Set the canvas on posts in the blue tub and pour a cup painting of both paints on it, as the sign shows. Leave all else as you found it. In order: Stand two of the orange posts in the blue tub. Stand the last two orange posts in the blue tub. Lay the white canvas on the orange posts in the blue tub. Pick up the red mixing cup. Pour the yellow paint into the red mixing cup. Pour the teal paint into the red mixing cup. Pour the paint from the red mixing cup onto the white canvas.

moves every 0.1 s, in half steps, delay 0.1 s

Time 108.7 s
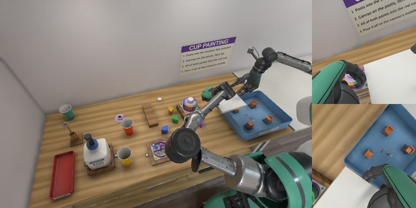C546 R608654425424559473556581519084t515497625i523596625m506596625r490540566l478539560e706625402 L575664412525596511546498411047t511482624i521419625m506421626r490460565l479460558e519617318

hold
Rm501488501
Ri501497500
hold
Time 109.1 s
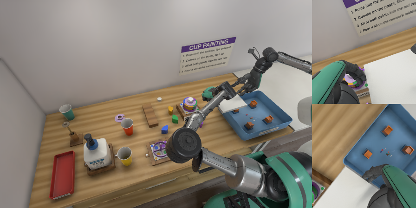C546 R608654425424559473556581519085t515497625i524596626m506597625r490540566l478539560e706625402 L576664412525596511546498411047t511482624i521419625m506421626r490460565l479460558e520617318

R500500496 L517500501
R521508497 L539508502501504498500
R543518498 L561518506
R562524500 L580522508
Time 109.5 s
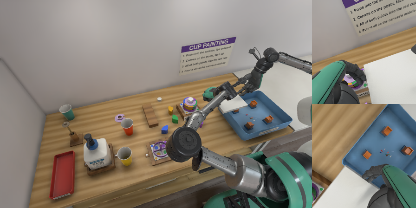C546 R611655425424559473556581519085t515497625i524596625m507597625r490540566l478539560e709626402 L578664412525596511546498411047t511482624i521419625m506421626r490460565l479460558e520617320

R570526501500502504500 L589524508501504498500e532484561
R572526500i500497501m499487500 L592526507501506498500e537484563
R571528499 L592528507e542486566
R570528501497500505500i499497501 L589528508
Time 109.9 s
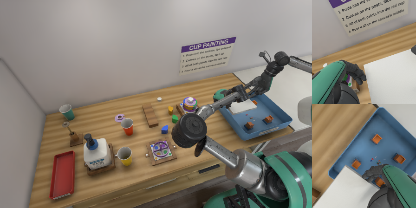C546 R629662426424559475556580519085t515497625i524596625m506597625r490540566l478539560e727632396 L596671413525596510544498410047t511482624i521419625m506421626r490460565l479460558e529614335

R572528502 L591526509501504498500
R572528500 L591526509
R571528499498500504500 L590526506501506498500e559502562
R566530500 L587528507e560500556
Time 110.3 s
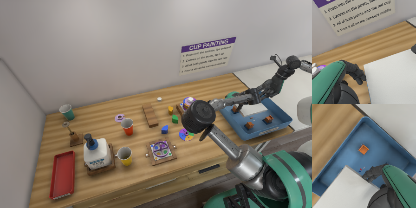C546 R647668427423559475556581518085t515497625i523597626m506597625r490540566l478539560e740635387 L614677415525596510544498410047t510482624i521419625m506421626r490460565l479460558e540614349

R555534499499500506500 L576532506
R537544497i501496500m501487500 L556544504
R514546498e517506482 L536544503
R498548495498500504500 L520544500
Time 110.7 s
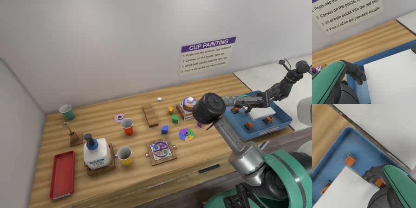C546 R659676428423559476556581517084t515497625i524596625m506596625r490540566l478539560e747638381 L626686416525596509543498410047t511482624i521419625m506421626r490460565l479460558e548617357

R492536494 L512536499
R489520495
L511504501
L511498501501504498500
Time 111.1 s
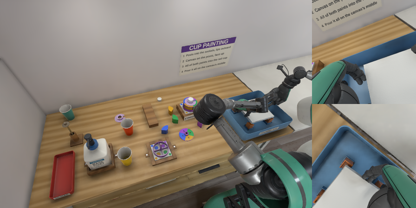C546 R660683428423559476557581517084t515497625i524596625m507596625r490540566l478539560e747639380 L626692416525596509543498410047t511482624i521419625m506421626r490460565l479460558e549619358

hold
Ri500498501
R487502494 L509500500501502498500
R485510495500496504500i499497501 L505510498501500498500
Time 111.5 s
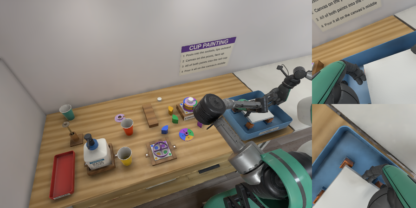C546 R660683428423559476557581517085t515497625i524596625m507596625r490540566l478539560e747639380 L627692416525596510543498410047t511482624i521419625m506421626r490460565l479460558e549619358

R484518497 L506516496
R484518497 L507518499e505504504
R486518496499498506500i500497500 L509516500
R489516495m500487501 L510514498501502498500
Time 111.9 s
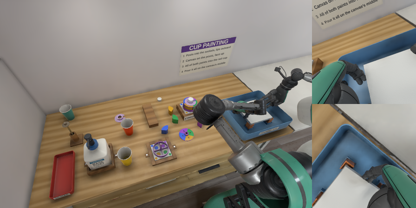C546 R659686428424560475557580518085t515497625i523596626m506596625r490540566l478539560e747639381 L626696416525596510544498410047t511482624i521419625m506421626r490460565l479460558e549621359

R490514493 L510512498
R487508494m500488501 L509506500
Ri500499500
hold
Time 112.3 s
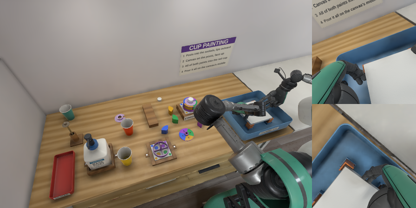C546 R659688428424560475557580519083t515497625i523595625m507596625r490540566l478539560e747640381 L626698416525596510544498410048t511483624i521419625m506421626r490460565l479460558e550622359

Rm500489501
hold
Ri500500501
Rm499489501
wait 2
R494500495i501498500 L501504498i502502500
R501498498 L494506495t504504501i502500500m500498500l500500501
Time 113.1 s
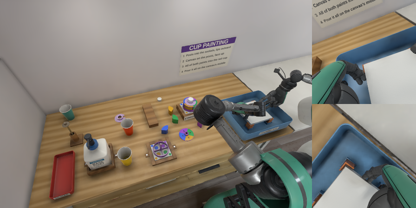C546 R659688428424560475557580519085t515497625i523597626m506596626r490540566l478539560e747640381 L626698416525596510544498410048t511483624i521419625m506421626r490460565l479460558e550622359

R504496500m500489500 L490506493t504506501i502498500m500495500r500500501
R506494501i500500499 L489502495t502507500i501496500m500495500
R506492501i500501500m500496500 L491498496t502506500
R503488499m500500499 L495490497l500501501
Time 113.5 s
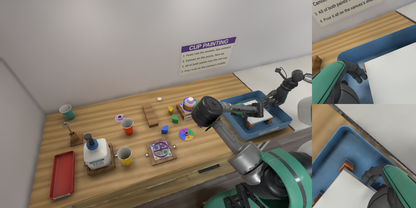C546 R660688428423558474555582518079t515497625i524595625m506587626r490540566l478539560e748640380 L624699415526596510543498410058t515489625i524416625m506417626r490460566l479460559e547622358

R495478497m500503500 L502470501t500501500
R489464495m500505500 L505448503e502470492
R490440502504498500500m500507500 L480432500498502504500t500499500e485458475
R490422513513496501500m500506500 L449428496499502506500e465460456
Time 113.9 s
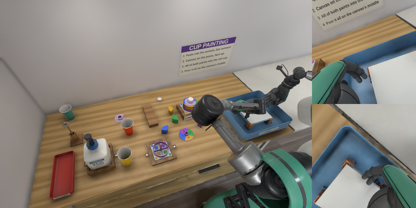C546 R659679429422558475554582520082t515497625i524596626m506592626r490540566l478539560e747638381 L623689415525596509543498410061t515491625i524416625m506416626r490460566l479461560e546617355

R465432524525492503500 L423436500498504510500
R434448534538488504500 L408450499496506514500
R419460538544486505500 L401464496493508515500
R416462539546486506500 L399470489491510516500e451490434
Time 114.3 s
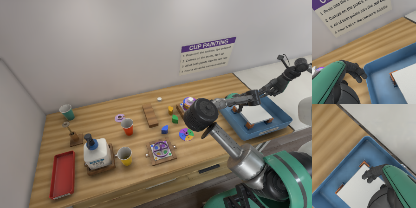C546 R650668435423561482551576540084t515497625i524596626m506596626r490540566l478539560e743636384 L606678415518598507540500408060t515491625i524416625m506416626r490460566l479461560e537613346

R420462536545486507500e465488528 L399474480489510515500e455494431
R425464534543486507500e467488524 L402474475490510513500e456504429
R439472527535490505500 L403474471491512511500e457510425
R456480519525494503500 L410472470491514509500
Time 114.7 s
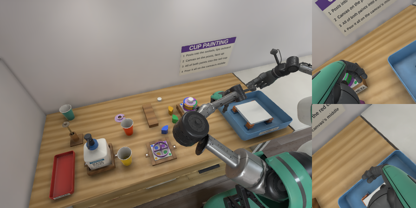C546 R631660444421562494541560569084t515497625i524596626m506596626r490540566l478539560e733633392 L581672409507600498531496405060t515491625i524416625m506416626r490460566l479461560e524613326

R478490510514496502500 L429478472492512507500
L451482477495508506500
L476490489
L495496497499502502500
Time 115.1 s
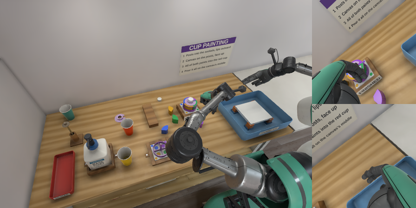C546 R628659445421561496539555573084t515497625i524596626m506596626r490540566l478539560e732633393 L570668405504600494525494403060t515491625i524416625m506416626r490460566l479461560e520616318

hold
L500500500
B500501501
B501505508
B503513520
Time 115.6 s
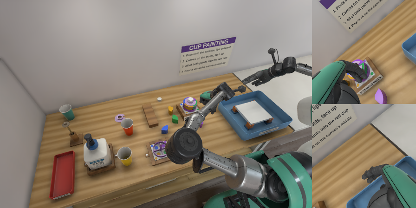C546 R628659445421561496539556573084t515497625i524596626m506596626r490540566l478539560e732633393 L570668405503600494525493403060t515491625i524416625m506416626r490460566l479461560e520616317

B505523535
B507532548
B508539558
B509545566
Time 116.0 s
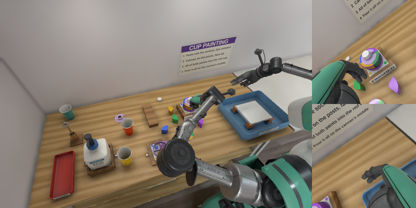C546 R606659442421561488532556577084t515497625i524596626m506596626r490540566l478539560e713633400 L551668396503600494534493406060t515491625i524416625m506416626r490460566l479461560e509616304

B509548571
B509548573
B509547571
B508544566
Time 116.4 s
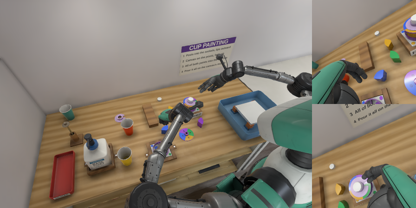C546 R555659427426561472515556582084t515497625i524596626m506596626r490540566l478539560e670633409 L511668371505600495553493415060t515491625i524416625m506416626r490460566l479461560e491616272

B507538558
B506531548
B505523536
B504514521
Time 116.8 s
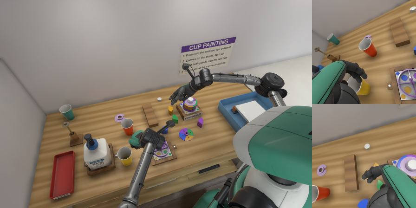C546 R516659406432561460501555583084t515497625i524596626m506596626r490540566l478539560e632633409 L483668343506600497567493426060t515491625i524416625m506416626r490460566l479461560e481616242

B502505508
hold
hold
hold
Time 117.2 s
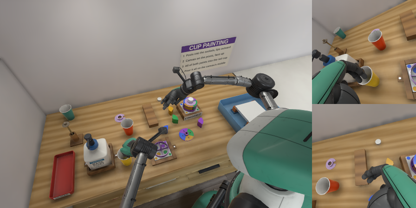C546 R508659401434561457497555583084t515497625i524596626m506596626r490540566l478539560e624633408 L478668337506600497570493429060t515491625i524416625m506416626r490460566l479461560e479616235

hold
hold
hold
hold
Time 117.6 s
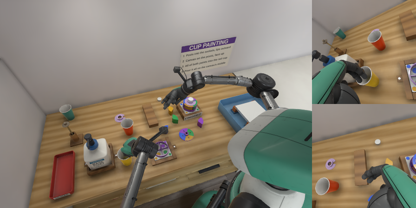C546 R509659401434561457497555583084t515497625i524596626m506596626r490540566l478539560e624633408 L478668337506600496570493429060t515491625i524416625m506416626r490460566l479461560e479616236

hold
hold
R481512498508498506500
R460526497518494513500
